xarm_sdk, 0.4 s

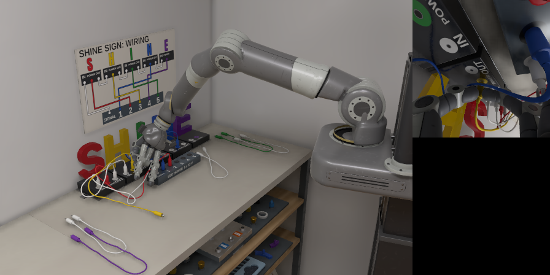R 824 -70 52, 49 34 -80, -68 73 -11, 5, tips 0 -17 159, 30 122 159, 0 11 159, -30 119 162. Base. Camera 57 1248 804, 31 -86 -40, -94 -34 -1
arm.set_servo_cartesian([823.8, -69.7, 52.5, -172.6, 35.8, -132.8])
arm.set_gripper_position(26)
arm.move_thumb(0.0, -16.7, 158.9)
arm.move_index(30.3, 122.4, 159.0)
arm.move_middle(0.0, 11.3, 158.7)
arm.move_ring(-30.3, 119.3, 161.7)
base.move(0.0, 0.0, 0.0)

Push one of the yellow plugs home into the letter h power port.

arm.set_servo_cartesian([822.4, -70.2, 46.9, -172.7, 35.4, -132.9])
arm.set_gripper_position(43)
arm.move_thumb(0.0, -22.2, 158.0)
arm.move_index(30.3, 126.1, 155.3)
arm.move_middle(0.0, 18.7, 159.2)
arm.move_ring(-30.3, 122.3, 158.7)
